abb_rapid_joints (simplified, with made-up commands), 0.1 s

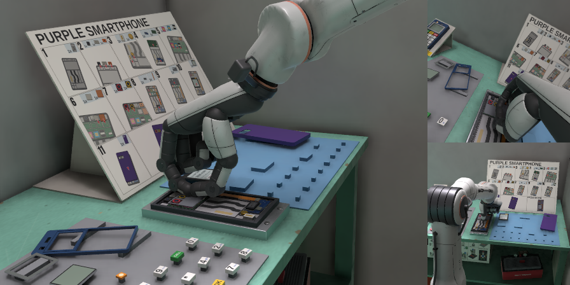R joints 3 7 110 8 30 -13, 670 35 780, 4 18 -98, 100 -9 2, 0, tips 24 59 153, 27 73 155, 9 64 89, -14 61 80, -31 59 72. Torso joints 238. Base. Camera 281 654 1098, 47 -83 -30, -88 -47 -5
MoveAbsJ [2.5,6.6,109.6,8.4,29.6,-13.3], v10, fine, tool0;
g_MoveTo 0.0;
Set_thumb [24.2,59.1,152.6];
Set_index [27.3,73.0,155.4];
Set_middle [9.3,64.1,88.9];
Set_ring [-14.2,60.9,79.6];
Set_little [-31.1,59.1,72.4];
Set_torso [238.5];
Set_base [0.0,0.0,0.0];

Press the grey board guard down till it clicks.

MoveAbsJ [2.8,6.5,109.7,8.7,29.8,-13.9], v30, fine, tool0;
Set_thumb [27.3,77.3,142.7];
Set_index [30.6,54.5,144.0];
Set_middle [9.3,64.1,89.3];
Set_ring [-14.4,61.3,79.2];
Set_little [-30.3,58.8,72.3];
Set_base [-0.1,0.0,0.0];
